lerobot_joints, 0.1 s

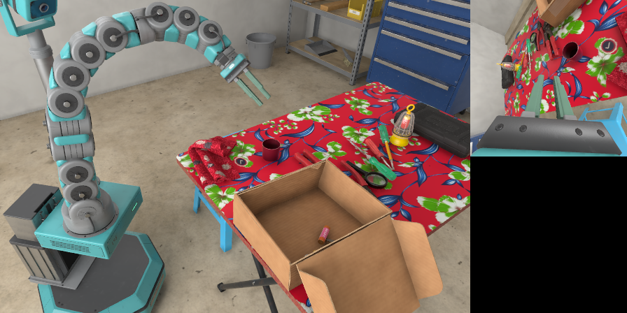R joints -37 3 -3 19 -37 23 -52, 595 208 880, 74 -23 -63, -67 -24 -70, 20. Torso joints 204. Camera 701 -690 1372, -16 77 -62, 98 20 0
{"j1.pos": -37.0, "j2.pos": 2.9, "j3.pos": -3.4, "j4.pos": 19.0, "j5.pos": -37.5, "j6.pos": 22.6, "j7.pos": -52.2, "grip.pos": 24, "t1.pos": 204.2}

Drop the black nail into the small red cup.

{"j1.pos": -40.8, "j2.pos": 5.1, "j3.pos": -2.3, "j4.pos": 16.8, "j5.pos": -39.9, "j6.pos": 25.0, "j7.pos": -67.9, "grip.pos": 24, "t1.pos": 204.2}
